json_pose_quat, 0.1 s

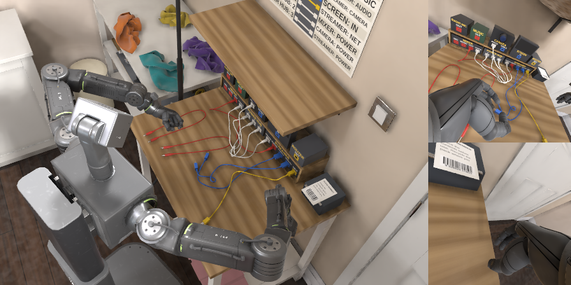R 471 -389 53, -14 23 -96, 38 -89 -26, 26, tips 13 20 105, 20 59 105, 5 59 106, -8 34 55, -18 33 50. L 430 122 192, -22 -86 -47, -91 1 41, 10, tips 15 -23 91, 15 -55 91, 6 -37 63, -8 -34 55, -18 -33 50. Base. Camera -211 -659 1395, 46 42 -78, 71 -70 4
{"right": {"position": [0.471, -0.389, 0.053], "rotation": [0.126, -0.970, -0.202, 0.045], "gripper": 0.026, "thumb": [0.013, 0.020, 0.105], "index": [0.020, 0.059, 0.105], "middle": [0.005, 0.059, 0.106], "ring": [-0.008, 0.034, 0.055], "little": [-0.018, 0.033, 0.050]}, "left": {"position": [0.430, 0.122, 0.192], "rotation": [0.472, 0.670, -0.532, 0.210], "gripper": 0.010, "thumb": [0.015, -0.023, 0.091], "index": [0.015, -0.055, 0.091], "middle": [0.006, -0.037, 0.063], "ring": [-0.008, -0.034, 0.055], "little": [-0.018, -0.033, 0.050]}, "base": [0.000, 0.000, 0.000]}

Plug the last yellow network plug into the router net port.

{"right": {"position": [0.446, -0.351, 0.045], "rotation": [0.189, -0.911, -0.342, 0.130], "ring": [-0.009, 0.034, 0.055]}, "left": {"position": [0.430, 0.122, 0.193], "thumb": [0.015, -0.022, 0.091], "index": [0.014, -0.056, 0.091], "middle": [0.006, -0.037, 0.062], "little": [-0.018, -0.033, 0.049]}}
